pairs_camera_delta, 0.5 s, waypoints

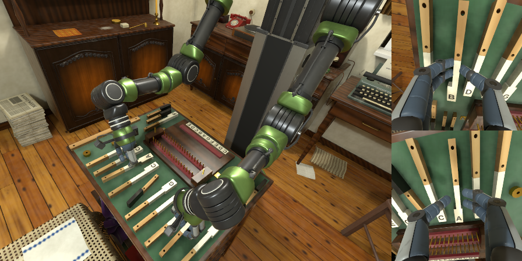R -235 102 707, -11 74 66, -65 -56 52, 21, tips 0 -20 145, 12 18 146, -12 18 146. L -28 272 579, -11 74 66, -75 -49 43, 6, tips 0 12 144, 12 -11 147, -12 -11 147. Base. Camera 1397, 11 -74 -66

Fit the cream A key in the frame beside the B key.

R: position x=+0 y=+0 z=+0 rotation rx=-0.1 ry=+0.0 rz=+0.0 grip=-1 thumb thumb_x=+0 thumb_y=+0 thumb_z=+0 index index_x=+0 index_y=+0 index_z=+0 middle middle_x=+0 middle_y=+0 middle_z=+0 | L: position x=-1 y=-113 z=+18 rotation rx=-1.2 ry=+0.8 rz=-0.3 grip=-6 thumb thumb_x=+0 thumb_y=-27 thumb_z=-16 index index_x=+0 index_y=+25 index_z=-13 middle middle_x=+0 middle_y=+25 middle_z=-13 | base forward=+0 left=+0 turn_left=+0.0
